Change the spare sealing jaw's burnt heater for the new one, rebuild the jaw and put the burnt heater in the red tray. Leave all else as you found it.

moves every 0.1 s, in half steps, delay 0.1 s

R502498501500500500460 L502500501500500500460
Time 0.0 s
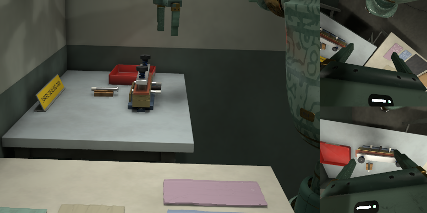C516 R506548634500600500534500406110e553509688 L549517555500600500535500406110e572473487

R504500495500504500460 L503508497500528500460
R511502487500508500460 L507522494500570500460
R519506477500514500475 L507532492500598500482e464568488
R525506467500518500500 L508534490500608500500e460582491
R530506462500522500500 L507534492500610500500e468578494
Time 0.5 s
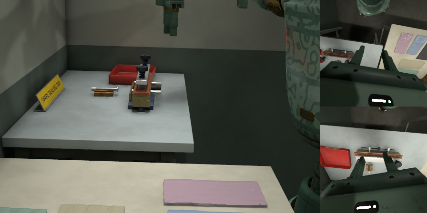C516 R509549630500600500527500404052e552509687 L550522554500600500483500402051e568482485

R533508459500526500500 L507534492500608500500e480558490
R535508458500528500500 L508534490500608500500e490542488
R538508457500528500500 L508534490500608500500e496526488
R536508456498528499500 L508534490500608500500e498522489
R536510456498528499500 L509534493499610502500e496530488
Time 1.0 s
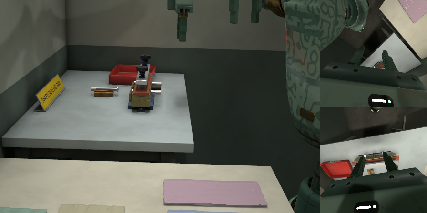C516 R518551619499600501502501400052e549505685 L552531551500600500408500462051e563496483

R536510456500528500500 L509534493499610502500e495534492
R536508456500528500500 L508534490500608500500e497530490
R534508455498526499500 L508534490500608500500e499532487
R534508455498526499500 L508534490500610500500e499530491
R536508456498528499500 L507534492500610500500e499532491
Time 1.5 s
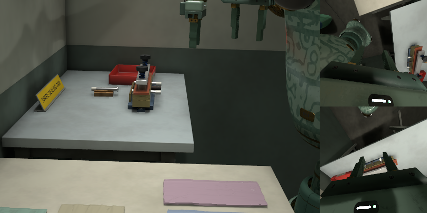C516 R527554607500600500477500403052e543499679 L554541549500600500418500558051e562505480

R536508456500528500500 L509534493500608500500e499534491
R535510458500528500500 L510534491500608500500e499542491
R535510458498528499500 L508534490500610500500e501540492
R533508459498524499500 L507534492499610502500e502536494
R529506464500522500500 L507532492499608502500e504532491
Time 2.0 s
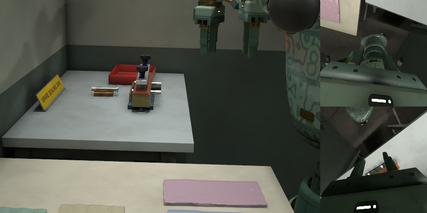C516 R536557595500600500453500412052e536491668 L555550546500600500505500600051e562515478

R521504472500518500500 L507532492500608500500e504530489
R517504479498514499500 L507532492500604500500e505532487
R511502487 L507524494500576500500e505530493
L503510497500536500500e503516497
R502498501500500500500
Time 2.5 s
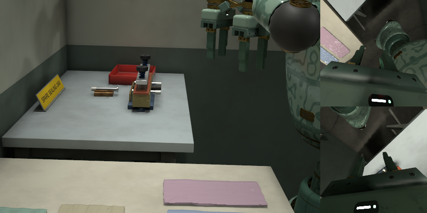C516 R541558589500600500442500418052e532486659 L557558544500600500578500563051e563523476

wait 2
R500500500 L502500501
L502500501
Re501496498 Le504502500
hold
Re499492497 Le508502501
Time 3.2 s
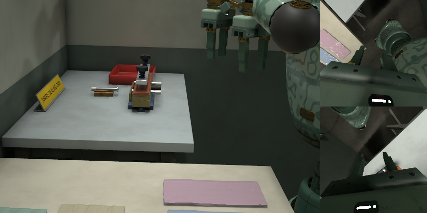C516 R540558589500600500442500418052e532486659 L557558544500600500578500562051e563524476

Re499490497 Le511502500
R500500500e498488495 L500500500e513500501
Re498488495 Le513502501
Re498488495 Le515502501
Re498486495 Le518502503
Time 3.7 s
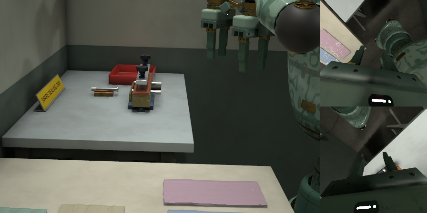C516 R540558589500600500442500418052e531483658 L557558544500600500578500562051e566524476

R502500501e498484495 Le520502503
Re498484495 Le523502502
Re498484495 Le523502502
Re498482493 Le524500505
Re498482493 Le526500506
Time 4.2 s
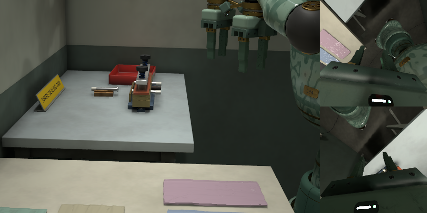C516 R541558589500600500442500418052e531479657 L557558544500600500578500562051e571524477

Re498482493 Le528500506
Re498484493 L501500503e528500506
Re500484494 Le529498507
Re500482494 Le531498508
Re500482494 Le533498508
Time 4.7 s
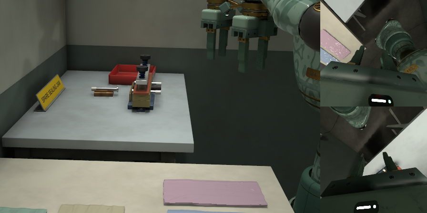C516 R541558589500600500442500419052e530474655 L557558545500600500578500562051e578523479

Re500482494 Le532498510
Re500482494 L500498500502500501500e532498510
Re500484494 Le532498512
Re502484494 Le532496512
R502498501e502484494 Le531494514
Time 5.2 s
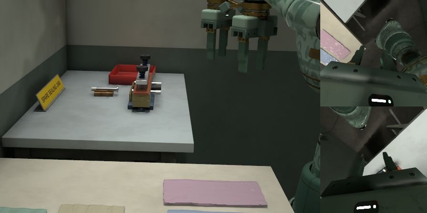C516 R541558589500600500442500419052e530469653 L557558544500600500578500562051e587523481

Re503484493 Le530492516
Re503484493 Le530490516
Re503484493 L502498501e530488516
R499498502e503484493 Le530488516
Re503484493 Le530486518
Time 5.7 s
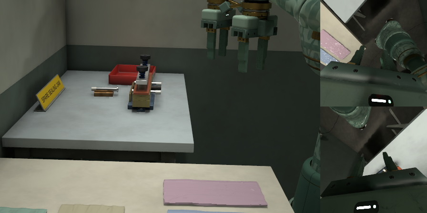C516 R541558589500600500442500419052e531465650 L557558544500600500578500562051e595520485

Re504484491 L500498500e528484517
Re503486493 Le525482514
Re503488493 Le519484512
Re502490494 Le514486508
R500496500e501492496 Le510486506
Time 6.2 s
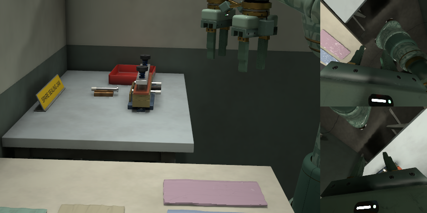C516 R541558589500600500442500419052e531461648 L557558544500600500578500562051e602516489

Re503492497 Le509488505
hold
Re501496498 Le506492502
L500496500
L500496500
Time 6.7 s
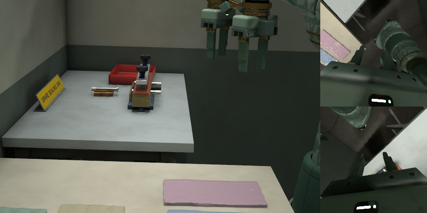C516 R541558589500600500442500419052e532460647 L557558545500600500578500562051e604513490

hold
hold
hold
B502499498
B505497496
B508495493
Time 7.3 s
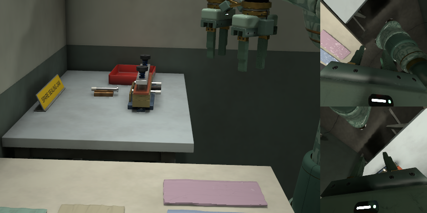C516 R540558589500600500442500419052e532460647 L556558545500600500579500562051e604513490

B511493490
B514491487
B518489484
B520488482
B523486480
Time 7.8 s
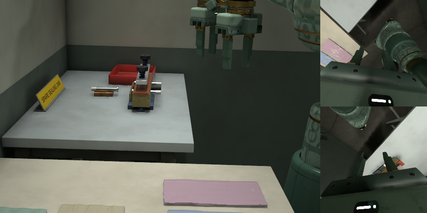C516 R533558596500600500438500422052e527460653 L547558550500600500581500558051e593513493

B525484477
B527483475
B528483475
B529482474
B530481473
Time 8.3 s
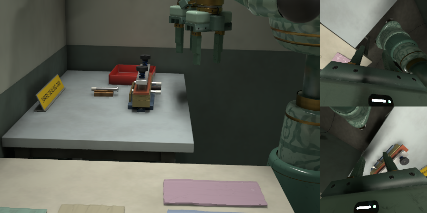C516 R519558608500600500431500427052e519460665 L529558562500600500586500551051e571513501

B530480472
B530481472
B530481472
B530481473
B529482475
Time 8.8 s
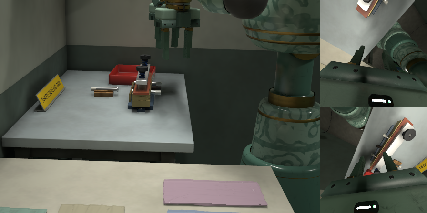C516 R505558625500600500424500435052e511460681 L510558577500600500591500542051e545513512

B527483476
B525484477
B523486479
B521488481
B518489484
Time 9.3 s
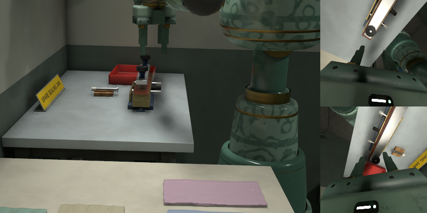C516 R494558639500600500419500442052e505460696 L495558592500600500594500534051e524513524

B515490486
B512492489
B509495492
B506497495
hold
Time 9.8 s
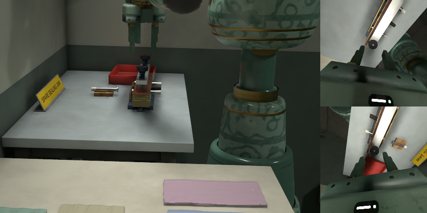C516 R489558647500600500416500445052e502460704 L488558599500600500596500530051e513513531

hold
hold
R501514496500500500497e503522499 L503514497500498500500
R501530492e506542500 L504532495
R500548494e513560501 L501548496500498500500
